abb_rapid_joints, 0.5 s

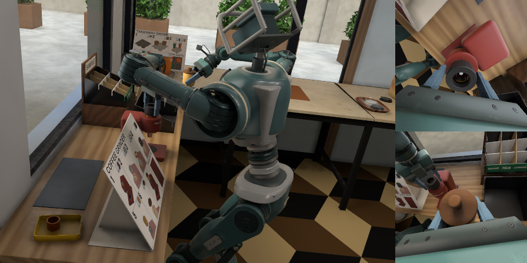R joints -15 96 23 129 103 -43 -6, 431 -244 306, 54 54 -64, 70 -71 0, 57. L joints 104 7 -103 82 -75 81 -40, 463 -28 213, 1 0 -100, 92 -38 1, 69. Torso joints 366. Base. Camera -373 1207 794, 40 -82 -41, -87 -48 11
T_ROB_R: MoveAbsJ [-15.0,95.8,22.8,128.8,103.4,-42.7,-5.7], vmax, fine, tool0;
T_ROB_R: g_MoveTo 56.7;
T_ROB_L: MoveAbsJ [103.7,7.5,-102.6,82.3,-75.2,81.1,-40.2], vmax, fine, tool0;
T_ROB_L: g_MoveTo 69.0;
Set_torso [365.8];
Set_base [0.0,0.0,0.0];

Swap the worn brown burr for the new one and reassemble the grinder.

T_ROB_R: MoveAbsJ [-15.0,95.7,22.8,128.8,103.4,-42.8,-5.7], vmax, fine, tool0;
T_ROB_R: g_MoveTo 41.5;
T_ROB_L: MoveAbsJ [107.3,6.2,-107.4,81.7,-70.4,78.0,21.3], vmax, fine, tool0;
Set_base [0.0,-0.1,0.0];
